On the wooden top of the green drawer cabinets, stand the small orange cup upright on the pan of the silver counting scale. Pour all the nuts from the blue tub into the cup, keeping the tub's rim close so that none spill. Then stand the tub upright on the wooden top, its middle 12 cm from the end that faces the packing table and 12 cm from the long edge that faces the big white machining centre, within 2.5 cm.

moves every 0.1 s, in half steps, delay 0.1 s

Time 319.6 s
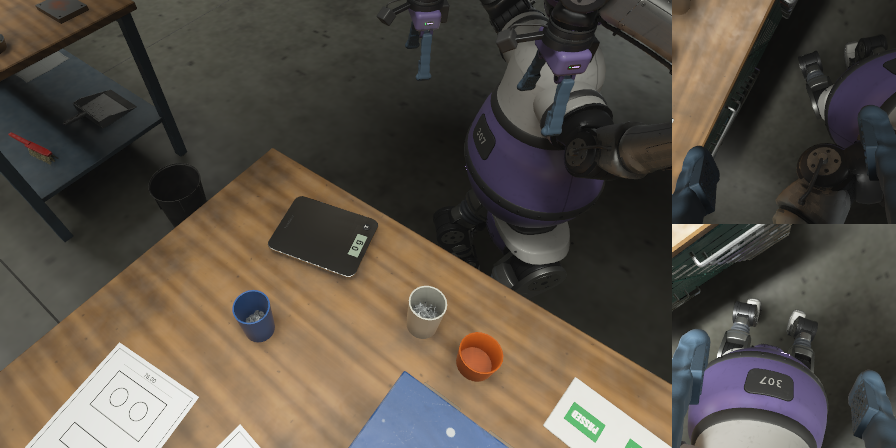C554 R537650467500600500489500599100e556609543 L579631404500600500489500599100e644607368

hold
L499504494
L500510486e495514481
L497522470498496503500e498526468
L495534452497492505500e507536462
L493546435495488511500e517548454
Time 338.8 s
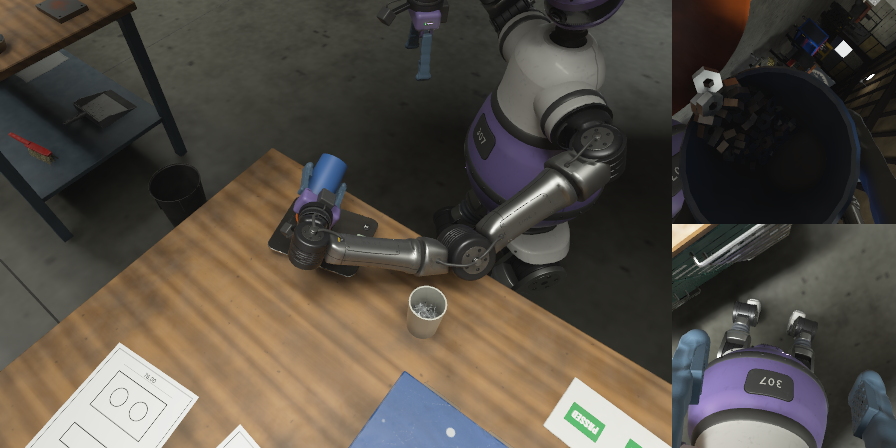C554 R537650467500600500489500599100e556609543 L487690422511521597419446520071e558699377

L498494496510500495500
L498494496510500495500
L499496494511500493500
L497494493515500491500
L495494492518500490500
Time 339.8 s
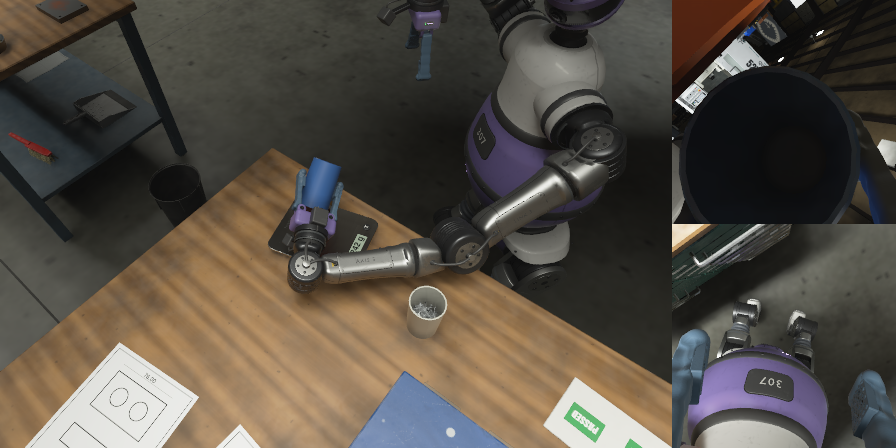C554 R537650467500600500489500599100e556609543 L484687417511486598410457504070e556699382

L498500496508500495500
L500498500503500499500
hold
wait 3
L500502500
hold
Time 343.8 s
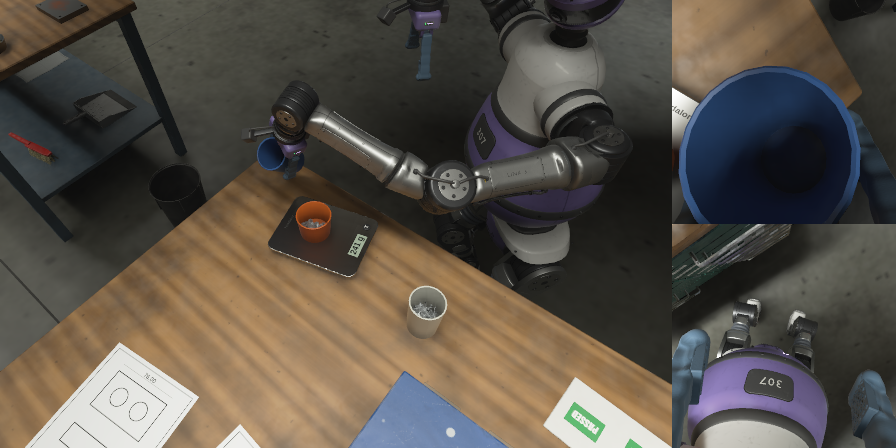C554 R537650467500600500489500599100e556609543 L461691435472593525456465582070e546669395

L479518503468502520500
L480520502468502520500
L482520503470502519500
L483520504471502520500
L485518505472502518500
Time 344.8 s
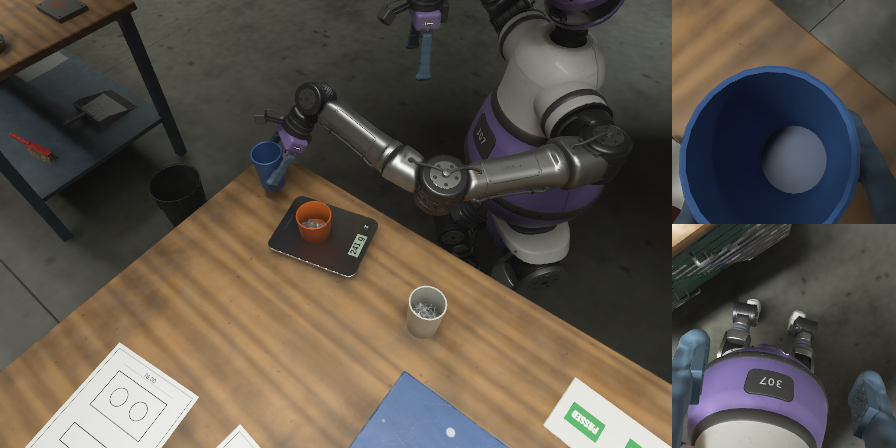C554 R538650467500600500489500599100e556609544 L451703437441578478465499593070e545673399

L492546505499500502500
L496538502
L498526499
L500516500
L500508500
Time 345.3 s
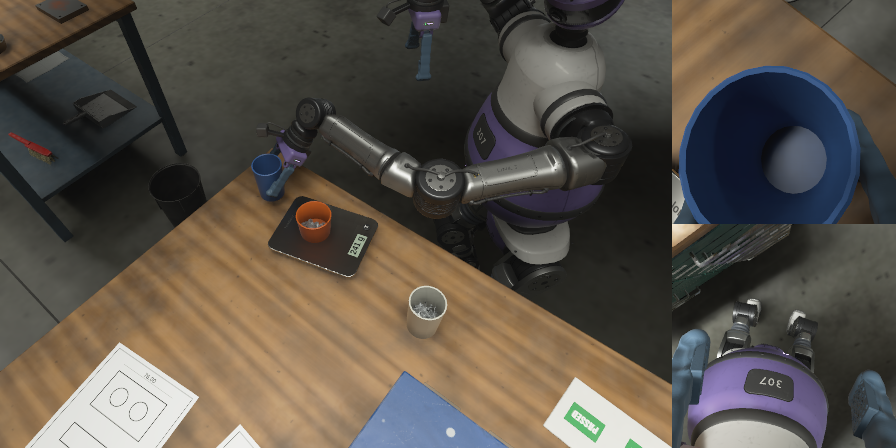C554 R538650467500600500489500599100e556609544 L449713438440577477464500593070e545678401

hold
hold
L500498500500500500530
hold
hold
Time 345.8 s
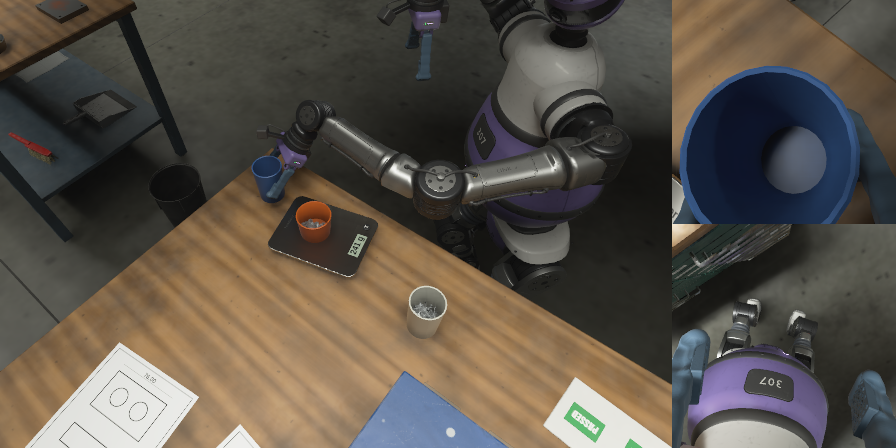C554 R537650467500600500489500599100e556609544 L449714438440577477464500593080e545678401

hold
L502500501
L506494501
L512482503
L523464509
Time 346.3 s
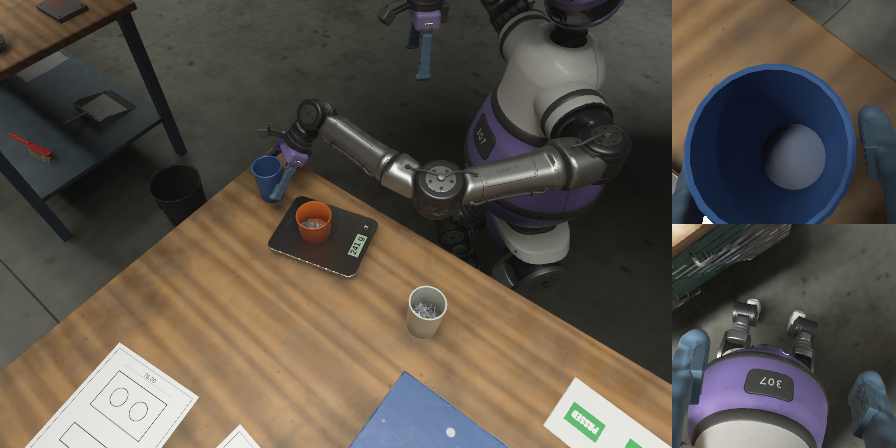C554 R537650467500600500489500599100e556609543 L451712438440577477464500593100e545677400

L535448515
L543432517e502476485
L544420516e500472488
L542412516
L540410515
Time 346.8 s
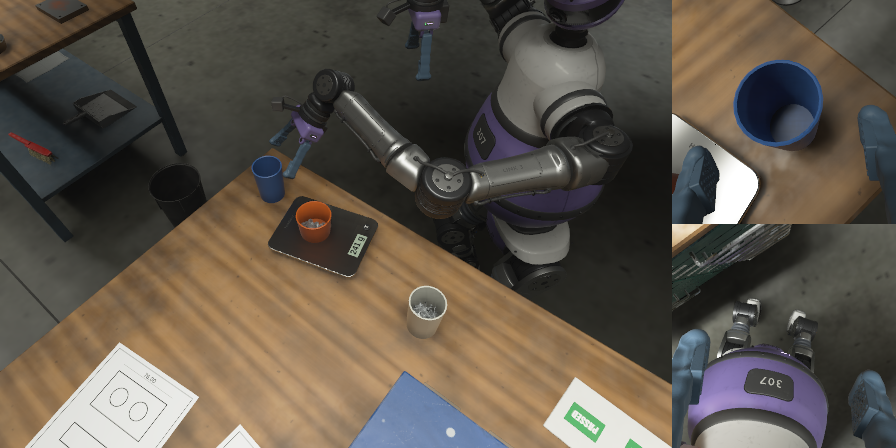C554 R537650467500600500489500599100e556609543 L462693443440577477464500593100e545669396

L532420513
L523434509
L513454506
L507474504
L503488502
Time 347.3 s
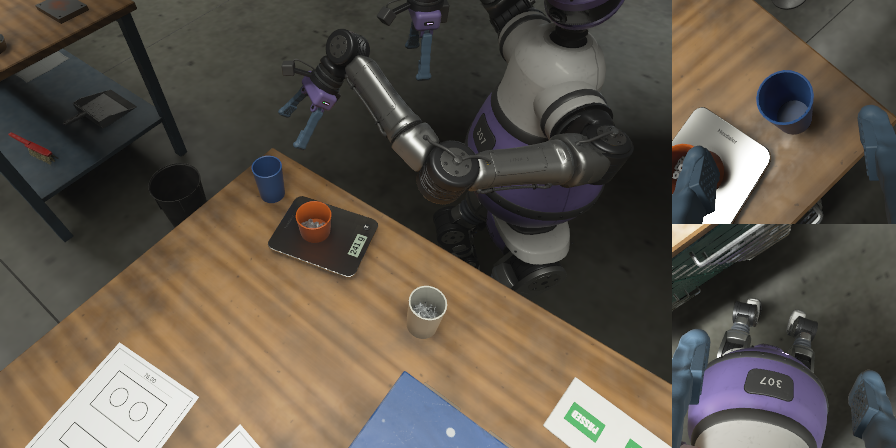C554 R538650467500600500489500599100e556609543 L468677445440577477464500593100e546660397

hold
hold
hold
hold
hold
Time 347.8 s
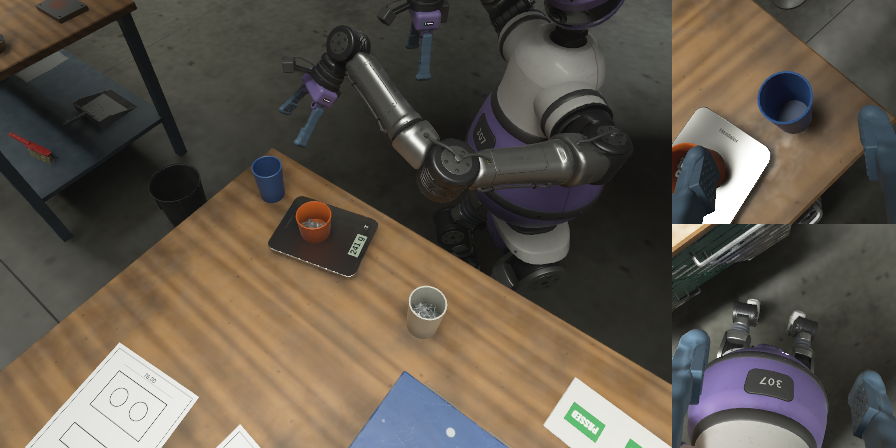C554 R538650467500600500489500599100e556609543 L468676445440577477464500593100e546660397

hold
hold
hold
hold
hold
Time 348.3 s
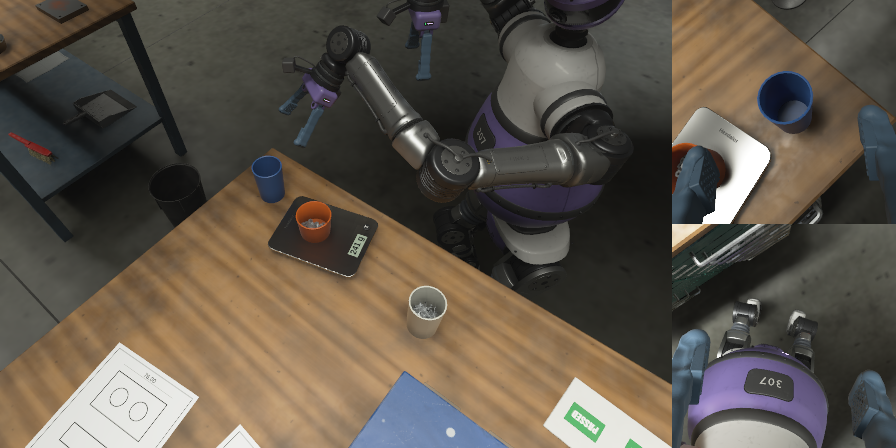C554 R537650467500600500489500599100e556609543 L468676445440577477464500593100e546660397

done
